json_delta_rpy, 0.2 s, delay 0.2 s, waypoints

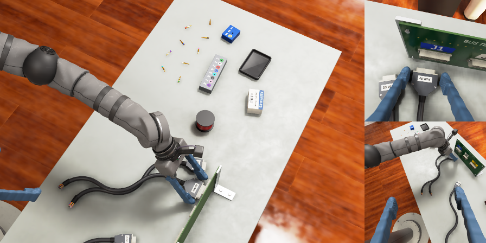R 416 -91 347, 38 55 -74, 81 -59 -2, 124. L 813 90 21, 52 -18 -84, -32 -95 0, 66. Camera 807 -622 1563, -3 51 -86, 99 14 4

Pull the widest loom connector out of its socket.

{"right": {"position": {"x": 0.0, "y": 0.2, "z": 0.0}}, "left": {"position": {"x": -0.2, "y": 0.4, "z": 0.7}, "grip": 0.35}}
